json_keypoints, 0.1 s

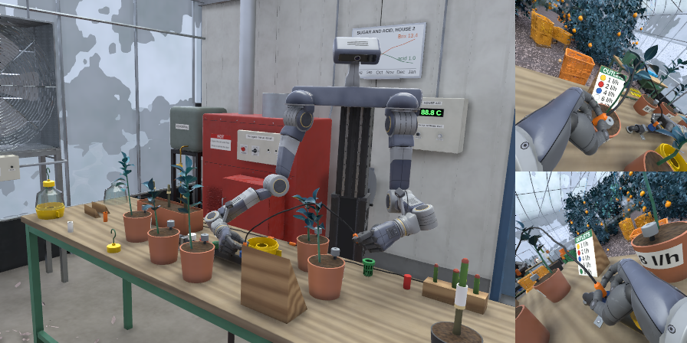R 494 -243 77, 5 93 -35, 99 1 16, 1, tips 23 36 106, 19 57 107, 6 45 62, -10 43 56, -21 44 51. L 505 140 183, -8 -90 -44, -100 9 0, 1, tips 18 -36 105, 19 -57 108, 6 -45 63, -10 -43 56, -22 -42 50. Base. Camera 1804 372 624, -90 -40 -18, -41 91 3
{"right": {"points": [487.8, -355.2, 119.9, 483.4, -243.2, 75.8, 503.7, -243.0, 79.0], "thumb": [23.3, 35.7, 105.6], "index": [19.0, 57.0, 107.4], "middle": [6.4, 45.4, 62.2], "ring": [-10.1, 43.2, 56.2], "little": [-20.8, 43.5, 50.6]}, "left": {"points": [514.2, 247.1, 235.3, 494.9, 140.5, 182.7, 515.4, 138.7, 182.7], "thumb": [17.7, -35.8, 105.4], "index": [18.6, -57.2, 108.0], "middle": [6.4, -45.3, 62.6], "ring": [-9.8, -42.9, 55.8], "little": [-22.1, -41.9, 50.2]}, "base": [0.0, 0.0, 0.000]}

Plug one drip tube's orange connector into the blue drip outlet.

{"right": {"points": [484.3, -357.6, 112.4, 481.2, -243.9, 72.8, 501.6, -244.3, 75.6], "thumb": [20.9, 59.0, 89.4], "index": [23.5, 34.0, 90.7], "middle": [6.4, 45.3, 62.2], "ring": [-10.7, 43.0, 55.7], "little": [-21.6, 42.6, 50.2]}, "left": {"points": [515.6, 245.0, 236.2, 496.6, 138.5, 183.1, 516.5, 136.8, 183.2], "thumb": [22.1, -58.0, 91.2], "index": [24.2, -34.4, 88.4], "ring": [-10.1, -43.8, 55.1], "little": [-21.8, -41.9, 50.2]}, "base": [-0.1, -0.1, -0.001]}
